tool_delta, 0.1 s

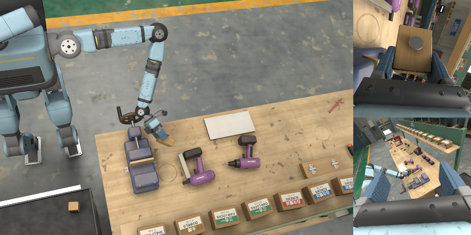R -567 1041 551, 99 7 -13, -14 11 -98, 94. L 187 1673 660, 64 33 -69, 19 -94 -28, 60. Camera 1891, 14 90 42, 99 -16 0

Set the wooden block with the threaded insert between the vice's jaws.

R500500499 L470504508509501475490
